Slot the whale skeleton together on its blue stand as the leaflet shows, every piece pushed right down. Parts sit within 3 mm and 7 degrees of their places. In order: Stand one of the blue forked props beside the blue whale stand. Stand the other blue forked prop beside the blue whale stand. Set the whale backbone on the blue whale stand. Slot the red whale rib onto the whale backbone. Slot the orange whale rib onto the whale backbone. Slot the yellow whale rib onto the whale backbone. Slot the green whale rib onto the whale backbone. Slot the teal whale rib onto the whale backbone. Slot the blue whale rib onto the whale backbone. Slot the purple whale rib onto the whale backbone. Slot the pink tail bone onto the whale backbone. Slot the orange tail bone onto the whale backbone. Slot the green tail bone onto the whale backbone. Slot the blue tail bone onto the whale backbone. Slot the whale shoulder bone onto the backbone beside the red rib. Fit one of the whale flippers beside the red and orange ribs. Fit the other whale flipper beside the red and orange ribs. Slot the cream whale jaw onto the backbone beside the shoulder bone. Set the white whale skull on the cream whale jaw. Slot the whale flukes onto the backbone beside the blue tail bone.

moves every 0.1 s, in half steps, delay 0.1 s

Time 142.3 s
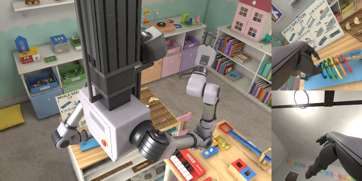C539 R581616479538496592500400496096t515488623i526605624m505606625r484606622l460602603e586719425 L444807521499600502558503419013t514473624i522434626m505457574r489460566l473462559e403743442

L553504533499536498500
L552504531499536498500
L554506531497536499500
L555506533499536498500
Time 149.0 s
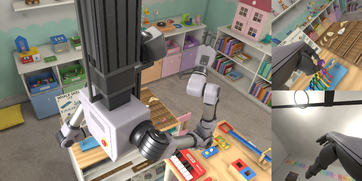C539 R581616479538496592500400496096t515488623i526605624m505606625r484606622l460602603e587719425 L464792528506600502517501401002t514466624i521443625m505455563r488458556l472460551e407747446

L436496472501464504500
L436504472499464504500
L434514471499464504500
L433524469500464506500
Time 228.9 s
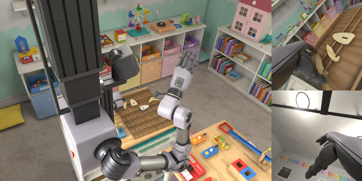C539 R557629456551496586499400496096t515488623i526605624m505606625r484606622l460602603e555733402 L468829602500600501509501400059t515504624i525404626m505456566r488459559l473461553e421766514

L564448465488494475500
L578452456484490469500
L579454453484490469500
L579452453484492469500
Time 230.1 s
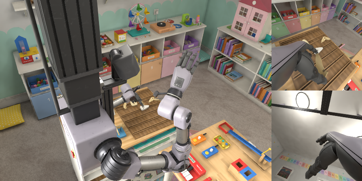C539 R557629456551496586499400496096t515488623i526605624m505606625r484606622l460602603e555733402 L518796572564573476515458410060t515504624i525404626m505455564r488458558l472460552e428769510

L573454453481492468500
L574450451481492468500
L571450452483494468500
L562456457484494471500
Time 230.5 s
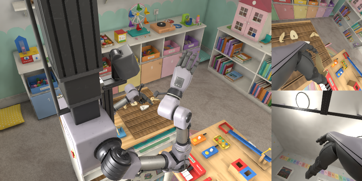C539 R557629456551496586499400496096t515488623i526605624m505606625r484606622l460602603e555733402 L535784562581552472508444418060t515504624i525404626m505455564r488458558l472460552e436771504

L553462464486494475500
L542472474489496480500
L528482483494498487500
L514490491
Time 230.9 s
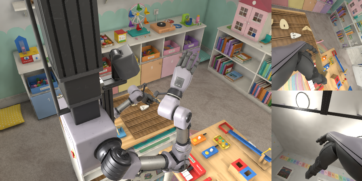C539 R557629456551496586499400496096t515488623i526605624m505606625r484606622l460602603e555733402 L546776554589536472501436423060t515504624i525404626m505455564r488458558l472460552e443772499

L503496497499500498500
hold
hold
hold
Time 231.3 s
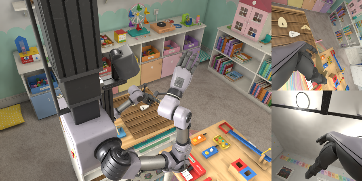C539 R557629456551496586499400496096t515488623i526605624m505606625r484606622l460602603e555733402 L547775554590534472500435424060t515504624i525404626m505455564r488458558l472460552e445773498

B496504500
B488512500
B479522500
B472530500
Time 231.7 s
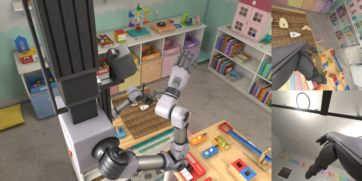C539 R553629457551496586499400496096t515488623i526605624m505606625r484606622l460602603e552732403 L543775555590534471500435424060t515504624i525404626m505455564r488458558l472460552e442773499

B465536499
B460541499
B456545500
B456545500
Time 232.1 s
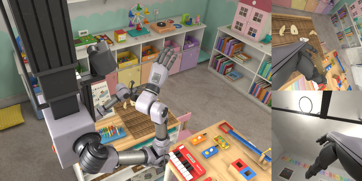C539 R531629464551496586499400496096t515488623i526605624m505606625r484606622l460602603e532732409 L521775561590534471500435424060t515504624i525404626m505455564r488458558l472460552e422773504

B456545499
L502500499 B458543499
B462540500
B467534500
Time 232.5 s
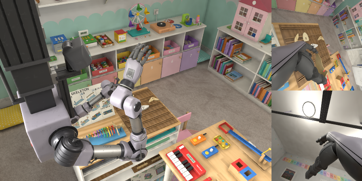C539 R504629471551497586499400496096t515488623i526605624m505606625r484606622l460602603e505732416 L494775569589534471500435424060t515504624i525404626m505455564r488458558l472460552e395773512

B473527500
B481520500
B489512500
hold
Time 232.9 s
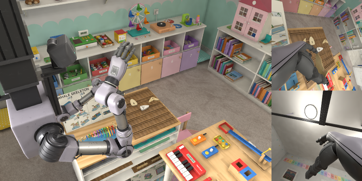C539 R491629475551497586499400496096t515488623i526605624m505606625r484606622l460602603e488733421 L480775573589534471500435424060t515504624i525404626m505455564r488458558l472460552e378773517

hold
L498502492496498499500 B500500500
L487506485489496497500i500506501
L476512476482494495500
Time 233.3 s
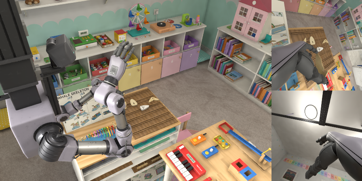C539 R490629476551496586499400496096t515488623i526605624m505606625r484606622l460602603e487733422 L479775572590533471501433426060t515504624i525404626m505455564r488458558l472460552e376773517

L472516467477494495500
L468518460470492493500
L462520455466490492500
L461520456466490492500
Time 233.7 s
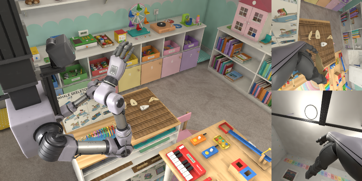C539 R489629476551496586499400496096t515488623i526605624m505606625r484606622l460602603e486733422 L472779565593523472501420440060t515504624i525404626m505455564r488458558l472460552e368775515

L461520456466490492500
L460520454466490492500
L462520453467490494500
L462520453468490493500
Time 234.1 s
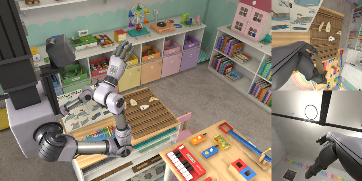C539 R489629476551496586499400496096t515488623i526605624m505606625r484606622l460602603e486732422 L463783555596511475501407463060t515504624i525404626m505455564r488458558l472460552e354776511

L462520453468490491500
L461520452466490492500
L461520452467490494500
L462518453467490494500
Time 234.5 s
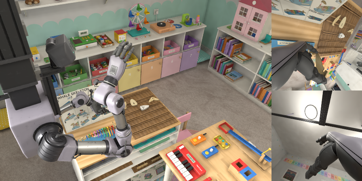C539 R489629476551496586499400496096t515488623i526605624m505606625r484606622l460602603e486733422 L455786545598500482498401487060t515504624i525404626m505455564r488458558l472460552e341775505

L461518452466490492500
L461518450467490494500
L463518451467490494500
L461518452467488494500
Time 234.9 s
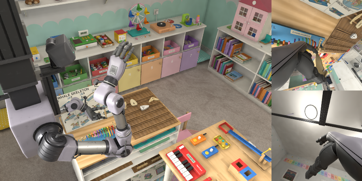C539 R489629476551496586499400496096t515488623i526605624m505606625r484606622l460602603e486733422 L447790534599492492493401513060t515504624i525404626m505455564r488458558l472460552e328772498

L461516452467488494500
L461518452467490496500
L463516451469490495500
L463516451467488494500
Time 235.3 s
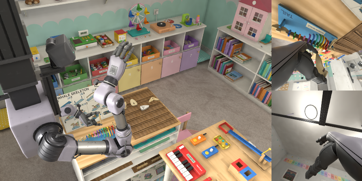C539 R489629476551496586499400496096t515488623i526605624m505606625r484606622l460602603e486733422 L438794524599488504487408536060t515504624i525404626m505455564r488458558l472460552e318768489

L461518452467488496500
L462518453467488496500
L464518453467488496500
L462522453467488496500
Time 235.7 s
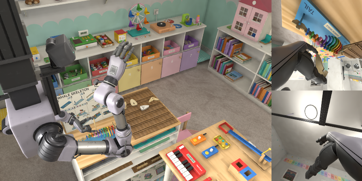C539 R489629476551496586499400496096t515488623i526605624m505606625r484606622l460602603e486733422 L430798514598487517479420557060t515504624i525404626m505455564r488458558l472460552e310762480

L462524453467488496500
L462524455468488498500
L462528455466488498500
L461532458466488498500
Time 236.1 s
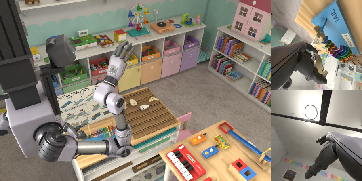C539 R489629476551496586499400496096t515488623i526605624m505606625r484606622l460602603e486733422 L421803504595491530471438572060t515504624i525404626m505455564r488458558l472460552e304755472

L463532464468488498500
L464532466470488499500
L472528471477492499500
L481528481483494499500
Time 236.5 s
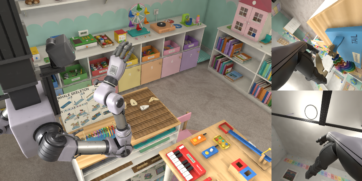C539 R489629476551496586499400496096t515488623i526605624m505606625r484606622l460602603e486733422 L413810497591499541463456582060t515504624i525404626m505455564r488458558l472460552e300750469

L491526492
L497518499
L500506500
hold
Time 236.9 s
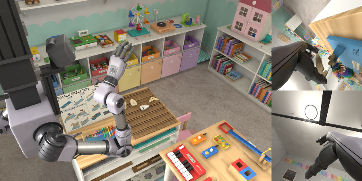C539 R489629476551496586499400496096t515488623i526605624m505606625r484606622l460602603e486733422 L411815495590500543461460583060t515504624i525404626m505455564r488458558l472460552e300751470

hold
L496504501500504500500
L493510504502504499500
L496516506
L499520503
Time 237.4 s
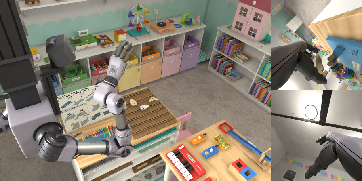C539 R489629476551496586499400496096t515488623i526605624m505606625r484606622l460602603e486733422 L410816495591500541463460584060t515504624i525404626m505455564r488458558l472460552e299751472

L500520500
L500516500
L500516500
L500512500
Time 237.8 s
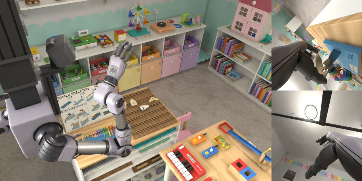C539 R489629476551496586499400496096t515488623i526605624m505606625r484606622l460602603e486733422 L410819496591500541462460583060t515504624i525404626m505455564r488458558l472460552e301753473

L500508500
hold
hold
Lt502494501i500505500
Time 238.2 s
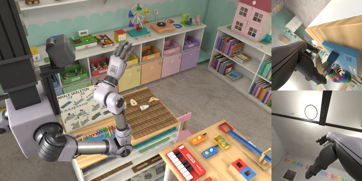C539 R489629476551496586499400496096t515488623i526605624m505606625r484606622l460602603e486733422 L410822496591500541463460583059t514504624i525404626m505455564r488458558l472460552e302754473

Lt501498500i500502500
Lt500501500i500499500
hold
Lt500501500i500499500
Li500499500
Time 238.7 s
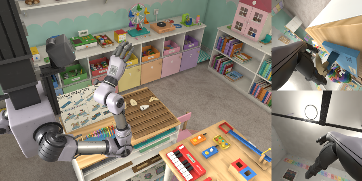C539 R489629476551496586499400496096t515488623i526605624m505606625r484606622l460602603e486733422 L410822496591500541463460583062t514506624i525402626m505455564r488458558l472460552e302754473

Lt500503500i500497500
Lt501506499i501494499m500501503r500501502l500501502
Lm500501505r500501505l500501504
Li500497499m500500506r500501506l500501505
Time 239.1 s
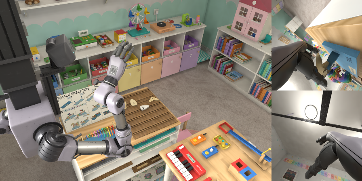C539 R489629476551496586499400496096t515488623i526605624m505606625r484606622l460602603e486733422 L410822496591500541463460584069t514510624i526398625m505456566r488459559l473461553e302754473

Lm500500506r500501505l500501505
Li500499500m500501505r500501503
Lr500500502
Lm500500502l500500501
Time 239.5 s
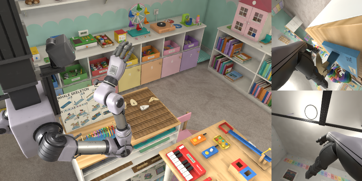C539 R489629476551496586499400496096t515488623i526605624m505606625r484606622l460602603e486733422 L410822496591500541463460584071t515512623i526395625m505457573r489460565l473462559e302754473

L497500499
L486500494
L473496488
L468478485
L471458488501502497500
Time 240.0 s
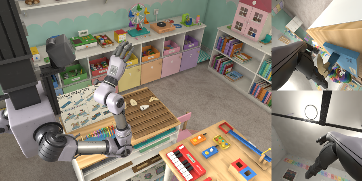C539 R489629476551496586499400496096t515488623i526605624m505606625r484606622l460602603e486733422 L407821494591500541463460584071t515512623i526395625m505456574r489460566l473462559e300752474

L482444495508506498500
L492442502515512499500
L500462506521518500500
L499482509527520500500
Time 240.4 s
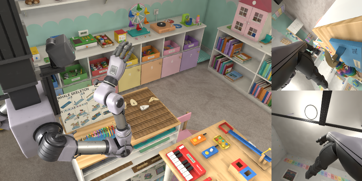C539 R489629476551496586499400496096t515488623i526605624m505606625r484606622l460602603e486733422 L403811493593497536466455583071t515512623i526395625m505456574r489460566l473462559e292744477

L499492511529522499500
L499496509529522499500
L497496511529522499500
L497496509530522501500
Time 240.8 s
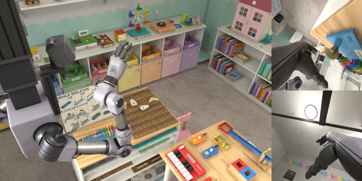C539 R489629476551496586499400496096t515488623i526605624m505606625r484606622l460602603e486733422 L403808494598491519480438576071t515512623i526395625m505456574r489460566l473462559e290742484

L497494511530522501500
L499494511527522500500
L500494513527522500500
L499496511529522499500
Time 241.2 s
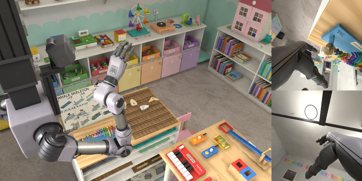C539 R489629476551496586499400496096t515488623i526605624m505606625r484606622l460602603e486733422 L403806496599489499492423563071t515512623i526395625m505456574r489460566l473462559e290742491

L499496511529522499500
L500494513528522502500
L500494513530522501500
L500496513529522499500
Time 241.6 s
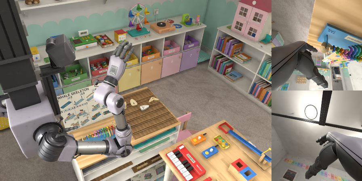C539 R489629476551496586499400496096t515488623i526605624m505606625r484606622l460602603e486733422 L402805498598491480501411545071t515512623i526395625m505456574r489460566l473462559e290741496

L500496513529522499500
L501496515530522501500
L502496514528522502500
L502496514527524500500
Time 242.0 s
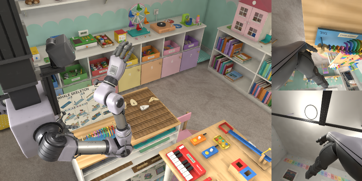C539 R489629476551496586499400496096t515488623i526605624m505606625r484606622l460602603e486733422 L402805500592498462507403524071t515512623i526395625m505456574r489460566l473462559e290741501

L502498514527522500500
L502498514530522501500
L504498513530522501500
L505498515529524499500
